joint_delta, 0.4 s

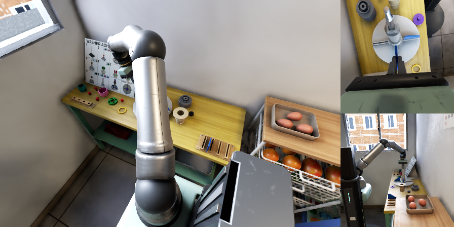R joints 66 46 32 76 -34 83 -25, 386 -445 165, -34 2 -94, 6 100 0, 4. Torso joints 426. Camera -37 80 712, 25 -58 -77, -92 -40 0

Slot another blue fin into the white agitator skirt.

R493544486532468431504496
